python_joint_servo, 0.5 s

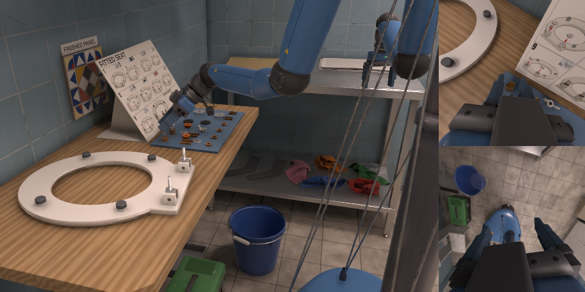R joints 50 -8 118 0 -110 -15, 270 -442 112, 0 0 -100, -57 -82 0, 94. L joints -3 11 76 -41 -66 69, 592 326 66, 40 58 -71, 82 -57 0, 34. Torso joints 831. Base. Camera -369 936 509, 68 -60 -42, -67 -74 -2
right.servo_j([0.874, -0.145, 2.066, 0.000, -1.919, -0.270])
right.gripper.move(0.094)
left.servo_j([-0.047, 0.196, 1.324, -0.721, -1.148, 1.196])
left.gripper.move(0.034)
torso.move(0.831)
base.move(0.000, 0.000, 0.000)

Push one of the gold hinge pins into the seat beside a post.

left.servo_j([-0.049, 0.194, 1.327, -0.721, -1.151, 1.196])
left.gripper.move(0.000)
